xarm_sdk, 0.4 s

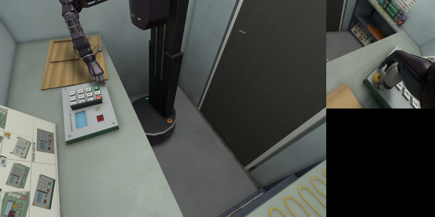R 406 54 901, -3 5 -100, 3 100 5, 22, tips -1 13 103, 13 59 105, 5 36 62, -8 34 56, -17 33 50. Base. Camera 619 768 1501, -45 -45 -77, -76 64 7
arm.set_servo_cartesian([406.3, 54.3, 901.0, 177.1, -1.9, 178.5])
arm.set_gripper_position(236)
arm.move_thumb(-1.2, 12.9, 103.0)
arm.move_index(12.6, 59.5, 105.2)
arm.move_middle(5.4, 36.2, 62.0)
arm.move_ring(-7.9, 34.2, 55.6)
arm.move_little(-17.4, 32.9, 50.3)
base.move(0.0, 0.0, 0.0)

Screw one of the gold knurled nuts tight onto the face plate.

arm.set_servo_cartesian([408.7, 28.4, 901.4, 182.7, -0.2, 178.4])
arm.set_gripper_position(168)
arm.move_thumb(13.7, 19.2, 104.6)
arm.move_index(12.7, 59.2, 105.4)
arm.move_middle(5.3, 36.3, 62.1)
arm.move_ring(-7.9, 34.2, 55.3)
arm.move_little(-17.7, 33.1, 49.8)
base.move(-0.1, 0.0, 0.0)
